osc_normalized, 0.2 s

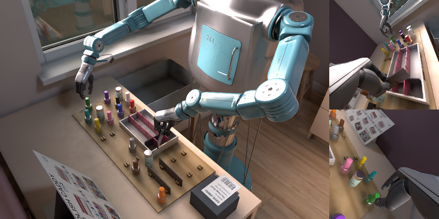R 537 -369 106, 5 1 -100, 92 39 5, 17, tips 15 24 125, 15 69 126, 7 43 74. L 420 28 104, 7 -9 -99, -67 73 -12, 0, tips 14 -41 124, 16 -54 126, 7 -45 64. Base. Camera 947 677 922, -49 -59 -64, -78 63 1

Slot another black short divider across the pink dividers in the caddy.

[0.000, 0.000, 0.000, 0.000, 0.000, 0.000, 0.66, 0.000, 0.000, 0.000, 0.000, 0.000, 0.000, 0.000, 0.000, 0.000, -0.019, -0.217, -0.002, -0.011, -0.001, -0.411, 1.00, 0.000, 0.000, 0.000, 0.000, 0.000, 0.000, 0.000, 0.000, 0.000, 0.000, 0.000, 0.000]
